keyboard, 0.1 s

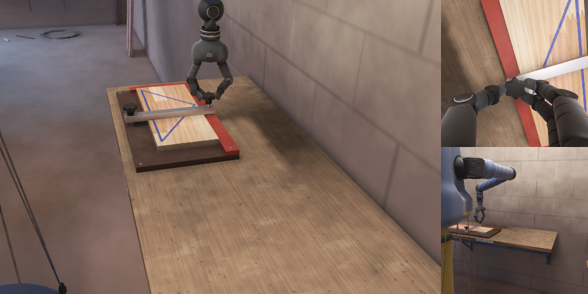R -26 551 1376, -1 100 0, -100 -1 6, 30, tips 0 -27 176, 15 28 178, -15 24 177. Base. Camera 1475, 1 48 88, 100 -2 0

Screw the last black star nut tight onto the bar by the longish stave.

> x15
